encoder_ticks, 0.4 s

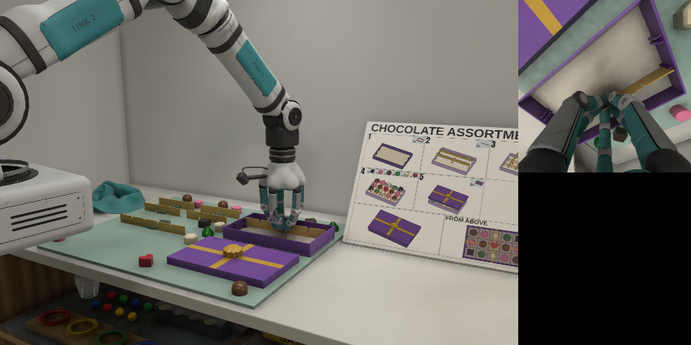R joints 4 51 83 0 45 -14, 675 -45 41, 0 0 -100, 98 17 0, 8, tips 0 -10 145, 10 -3 147, 7 11 147, -7 11 147, -11 -3 147. Torso joints 734. Base. Camera -185 -714 401, 74 64 -21, 65 -76 -1
2097,2633,2996,2050,2563,1884,8,0,-10,145,10,-3,147,7,11,147,-7,11,147,-11,-3,147,734,0,0,2048

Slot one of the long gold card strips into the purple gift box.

2097,2634,2995,2050,2563,1885,14,0,-19,145,19,-1,147,9,13,146,-9,13,146,-19,-2,147,734,0,0,2048
